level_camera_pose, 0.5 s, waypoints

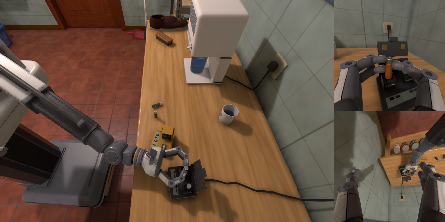R -299 251 17, 33 94 -9, 16 4 99, 126, tips 0 -75 146, 12 74 147, -12 74 147. L 78 511 118, 97 -1 -24, -24 -1 -97, 9, tips 0 13 128, 12 -13 130, -12 -13 130. Camera 589, 2 83 56, 100 -2 0
R425563254533594491516504599126t500500500i500500500m500500500 L519628280597499476476499403009t500500500i500500500m500500500

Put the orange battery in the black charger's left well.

L519631280597500476476500403000t500496498i500504498m500504499
